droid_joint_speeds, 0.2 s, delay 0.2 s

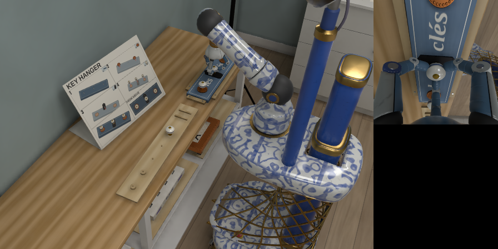R joints 0 55 -55 103 57 53 126, 429 -296 43, 1 -1 -100, -89 45 -2, 31, tips 0 -23 132, 21 12 132, -20 12 131. Torso joints 534. Base. Camera -153 1157 1265, 31 -63 -71, -89 -45 1

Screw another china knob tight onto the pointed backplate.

[0.21, -0.19, 0.35, -0.02, -0.37, -0.21, -1.63, 0.74, 0.000, -0.005, 0.002, 0.006, 0.003, 0.001, -0.005, 0.003, 0.001, 0.000, 0.000, 0.000, 0.00]
